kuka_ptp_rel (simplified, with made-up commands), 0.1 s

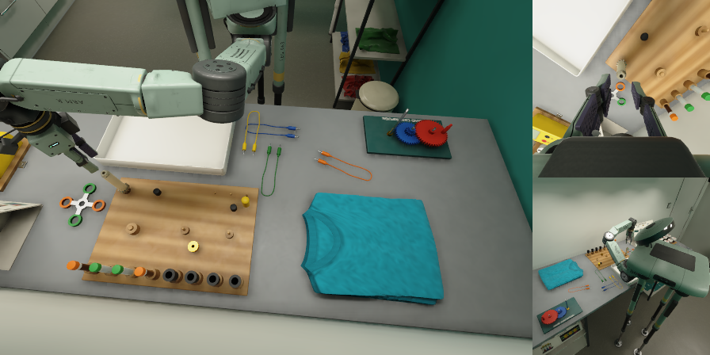R joints 21 113 84 84 67 98 -34, 446 -499 198, -1 0 -100, 96 28 -1, 34. Torso joints 619. Base. Camera 875 -183 720, -42 14 -90, 33 95 0

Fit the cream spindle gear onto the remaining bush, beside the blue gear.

PTP_REL {A1 0.04, A2 -0.04, A3 0.09, A4 0.03, A5 0.01, A6 -0.02, A7 -0.10}
